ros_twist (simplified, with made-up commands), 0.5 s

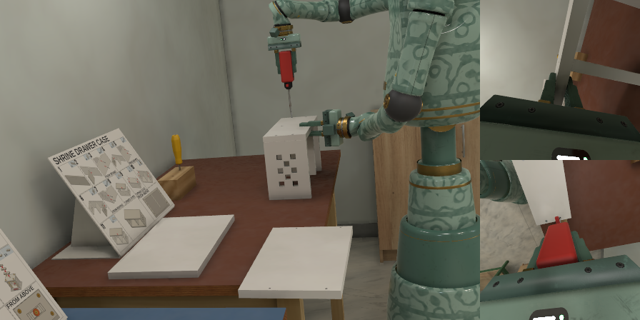R 445 -306 1171, 0 0 -100, 100 -7 0, 42. L 393 -100 991, 95 -31 0, 0 1 -100, 17. Base. Camera 302 1728 1297, 16 -96 -21, -98 -14 -11

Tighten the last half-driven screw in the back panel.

right_twist: {linear: {x: 0.003, y: -0.004, z: 0.000}, angular: {x: 0.00, y: 0.00, z: 0.00}}
right_gripper: {position: 0.032}
left_twist: {linear: {x: 0.000, y: 0.000, z: 0.000}, angular: {x: 0.00, y: 0.00, z: 0.00}}
left_gripper: {position: 0.000}
cmd_vel: {linear: {x: 0.000, y: 0.000}, angular: {z: 0.000}}
